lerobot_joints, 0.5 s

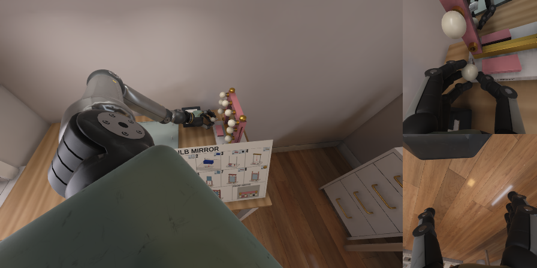R joints 10 25 -115 39 -2 -18 111, 92 -351 411, 0 -12 -99, 100 4 -1, 126, tips 0 -79 143, 23 77 145, 0 78 144, -23 78 145. L joints 42 75 -99 83 25 5 139, 564 491 834, 83 -23 -51, -49 -75 -44, 23, tips 0 20 144, 23 -15 147, 0 -21 147, -23 0 143. Torso joints 808. Base. Head 49 53. Camera 102 57 1527, 40 45 -80, 75 -66 0
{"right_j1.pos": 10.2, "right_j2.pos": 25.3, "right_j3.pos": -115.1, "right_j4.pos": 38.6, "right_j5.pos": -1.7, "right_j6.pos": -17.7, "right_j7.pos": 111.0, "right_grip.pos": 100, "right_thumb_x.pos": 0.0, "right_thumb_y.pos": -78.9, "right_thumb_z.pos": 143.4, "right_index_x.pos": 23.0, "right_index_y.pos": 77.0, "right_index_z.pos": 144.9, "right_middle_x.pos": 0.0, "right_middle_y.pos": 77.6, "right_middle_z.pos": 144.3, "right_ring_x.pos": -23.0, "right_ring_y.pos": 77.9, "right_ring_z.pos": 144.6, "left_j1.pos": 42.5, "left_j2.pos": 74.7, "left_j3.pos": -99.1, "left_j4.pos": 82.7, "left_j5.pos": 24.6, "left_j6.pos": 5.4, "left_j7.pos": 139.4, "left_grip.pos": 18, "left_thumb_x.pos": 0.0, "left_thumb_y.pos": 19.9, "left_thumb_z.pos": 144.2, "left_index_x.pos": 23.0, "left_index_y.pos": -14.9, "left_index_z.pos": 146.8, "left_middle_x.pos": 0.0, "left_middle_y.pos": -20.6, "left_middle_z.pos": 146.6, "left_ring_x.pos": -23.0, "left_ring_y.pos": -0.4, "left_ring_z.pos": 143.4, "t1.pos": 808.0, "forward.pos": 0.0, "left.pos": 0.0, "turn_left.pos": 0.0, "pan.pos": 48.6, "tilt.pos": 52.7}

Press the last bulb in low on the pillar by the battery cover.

{"right_j1.pos": 10.2, "right_j2.pos": 25.3, "right_j3.pos": -115.1, "right_j4.pos": 38.6, "right_j5.pos": -1.7, "right_j6.pos": -17.6, "right_j7.pos": 111.0, "right_grip.pos": 100, "right_thumb_x.pos": 0.0, "right_thumb_y.pos": -79.5, "right_thumb_z.pos": 142.6, "right_index_x.pos": 23.0, "right_index_y.pos": 76.9, "right_index_z.pos": 145.2, "right_middle_x.pos": 0.0, "right_middle_y.pos": 77.7, "right_middle_z.pos": 144.3, "right_ring_x.pos": -23.0, "right_ring_y.pos": 77.9, "right_ring_z.pos": 144.6, "left_j1.pos": 42.9, "left_j2.pos": 73.6, "left_j3.pos": -98.6, "left_j4.pos": 82.7, "left_j5.pos": 23.7, "left_j6.pos": 4.3, "left_j7.pos": 139.0, "left_grip.pos": 6, "left_thumb_x.pos": 0.0, "left_thumb_y.pos": 10.7, "left_thumb_z.pos": 141.1, "left_index_x.pos": 23.0, "left_index_y.pos": -5.5, "left_index_z.pos": 143.4, "left_middle_x.pos": 0.0, "left_middle_y.pos": -11.1, "left_middle_z.pos": 143.6, "left_ring_x.pos": -23.0, "left_ring_y.pos": -2.1, "left_ring_z.pos": 143.8, "t1.pos": 808.0, "forward.pos": 0.0, "left.pos": 0.0, "turn_left.pos": 0.0, "pan.pos": 48.6, "tilt.pos": 52.7}
